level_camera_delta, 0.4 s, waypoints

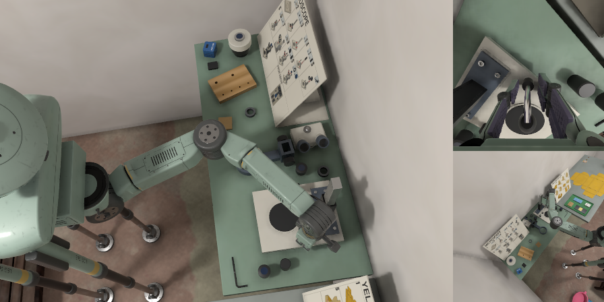R 129 1249 272, 0 100 2, -67 1 -74, 36. Base. Camera 1295, -9 90 42, 100 10 0

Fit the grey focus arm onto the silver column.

R500439500499500499500 B500500500
